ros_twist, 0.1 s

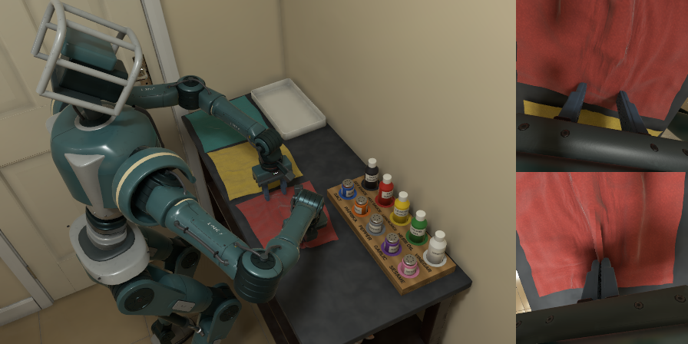R 362 -336 815, 6 27 -96, 97 -24 -1, 2. L 409 -157 826, 0 -1 -100, -97 23 0, 46. Base. Camera -149 -1012 1897, 37 62 -69, 80 -59 -11

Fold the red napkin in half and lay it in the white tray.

right_twist: {linear: {x: 0.000, y: 0.000, z: 0.000}, angular: {x: 0.00, y: 0.00, z: 0.00}}
right_gripper: {position: 0.000}
left_twist: {linear: {x: -0.001, y: -0.004, z: -0.018}, angular: {x: 0.00, y: 0.00, z: 0.00}}
left_gripper: {position: 0.048}
cmd_vel: {linear: {x: 0.000, y: 0.000}, angular: {z: 0.00}}
